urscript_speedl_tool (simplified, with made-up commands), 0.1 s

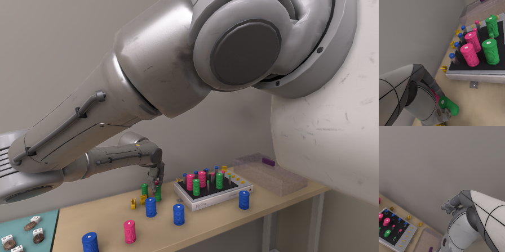R 246 -64 777, 0 100 0, -43 0 90, 104, tips 9 -10 133, 25 112 135, 7 113 135, -11 113 131. L -136 402 752, 0 100 0, -33 0 -95, 12, tips 15 -30 134, 16 -70 136, 7 -47 80, -11 -43 71. Base. Camera 466, -1 21 98, 100 2 0

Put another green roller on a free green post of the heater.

right: speedl(in_tool([0.000, 0.000, 0.000, 0.00, 0.00, 0.00]), a=5)
right: rq_move(0)
right: set_thumb([0.000, 0.000, 0.000])
right: set_index([0.000, 0.000, 0.000])
right: set_middle([0.000, 0.000, 0.000])
right: set_ring([0.000, 0.000, 0.000])
left: speedl(in_tool([0.025, -0.010, -0.186, 0.00, 0.00, 0.00]), a=5)
left: rq_move(255)
left: set_thumb([0.001, -0.026, 0.000])
left: set_index([0.002, 0.027, -0.011])
left: set_middle([0.000, 0.000, 0.000])
left: set_ring([0.000, 0.000, 0.000])
set_base([0.000, 0.000, 0.00])
